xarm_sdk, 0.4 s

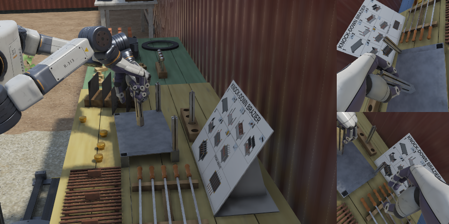R 520 -299 292, 0 0 -100, 91 42 0, 36, tips 15 21 124, 24 72 125, 6 72 125, -10 40 66, -21 39 60. L 552 -36 182, 5 -1 -100, -62 78 -4, 15, tips 15 -32 124, 23 -61 126, 6 -61 125, -10 -42 56, -22 -41 51. Base. Camera 501 -1454 732, 11 91 -39, 99 -12 -2
right.set_servo_cartesian([520.3, -299.4, 291.7, -179.9, -0.1, 114.9])
right.set_gripper_position(319)
right.move_thumb(15.0, 21.3, 124.4)
right.move_index(24.1, 72.4, 125.5)
right.move_middle(6.4, 72.3, 125.1)
right.move_ring(-10.1, 39.9, 65.9)
right.move_little(-21.2, 38.7, 59.7)
left.set_servo_cartesian([552.4, -35.7, 181.8, -177.8, 2.3, -141.4])
left.set_gripper_position(130)
left.move_thumb(15.1, -31.6, 124.4)
left.move_index(23.1, -61.1, 125.8)
left.move_middle(6.1, -61.4, 125.0)
left.move_ring(-9.8, -42.2, 56.0)
left.move_little(-21.7, -40.9, 51.2)
base.move(0.0, 0.0, 0.0)

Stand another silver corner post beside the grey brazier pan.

right.set_servo_cartesian([520.2, -299.6, 292.0, -179.9, -0.1, 114.8])
right.set_gripper_position(320)
right.move_thumb(15.1, 21.3, 124.4)
right.move_index(24.1, 72.8, 125.5)
right.move_ring(-10.2, 39.8, 66.0)
right.move_little(-20.9, 38.7, 59.7)
left.set_servo_cartesian([508.6, -107.7, 183.4, -177.1, 2.7, -157.9])
left.set_gripper_position(5)
left.move_thumb(16.0, -50.6, 118.4)
left.move_index(21.7, -51.2, 122.6)
left.move_middle(5.7, -53.1, 121.4)
left.move_ring(-10.8, -43.2, 56.0)
left.move_little(-21.7, -41.9, 51.2)
base.move(0.0, -0.2, 0.0)
